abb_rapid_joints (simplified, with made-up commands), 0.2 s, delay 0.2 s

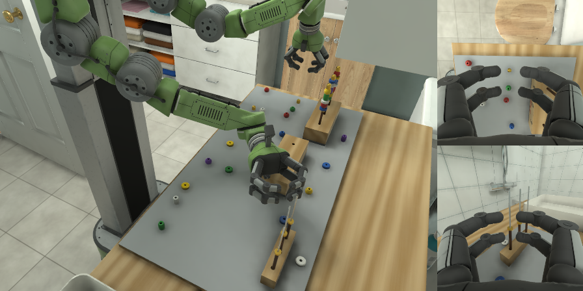R joints -22 -4 49 27 59 87 -7, 626 -231 138, 64 -77 0, -77 -64 0, 17, tips 18 -17 131, 18 16 130, -18 16 130, -18 -16 130. L joints 9 -8 60 64 102 148 -76, 499 334 149, 0 29 -96, 100 0 0, 26, tips 18 21 131, 18 -21 131, -18 -21 131, -18 21 131. Torso joints 790. Base. Camera 713 -689 649, -36 68 -64, 88 47 0
T_ROB_R: MoveAbsJ [-22.5,-3.7,49.1,27.0,59.1,87.2,-7.1], v10, fine, tool0;
T_ROB_R: g_MoveTo 16.8;
T_ROB_R: Set_thumb [18.4,-16.5,130.6];
T_ROB_R: Set_index [18.4,16.3,130.4];
T_ROB_R: Set_middle [-18.4,16.3,130.4];
T_ROB_R: Set_ring [-18.4,-16.0,130.4];
T_ROB_L: MoveAbsJ [8.5,-8.2,60.4,64.4,101.7,147.9,-76.5], v10, fine, tool0;
T_ROB_L: g_MoveTo 26.0;
T_ROB_L: Set_thumb [18.4,21.0,130.6];
T_ROB_L: Set_index [18.4,-20.9,130.8];
T_ROB_L: Set_middle [-18.4,-20.9,130.8];
T_ROB_L: Set_ring [-18.4,20.9,130.8];
Set_torso [790.4];
Set_base [0.0,0.0,0.0];

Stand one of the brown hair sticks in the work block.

T_ROB_R: MoveAbsJ [-18.6,-1.9,49.1,26.5,63.0,81.4,-6.9], v150, fine, tool0;
T_ROB_R: g_MoveTo 16.7;
T_ROB_R: Set_thumb [18.4,-16.4,130.5];
T_ROB_R: Set_index [18.4,16.4,130.3];
T_ROB_R: Set_middle [-18.4,16.4,130.3];
T_ROB_R: Set_ring [-18.4,-16.3,130.3];
T_ROB_L: g_MoveTo 26.2;
T_ROB_L: Set_thumb [18.4,21.1,131.0];
Set_base [-0.1,0.1,0.0];
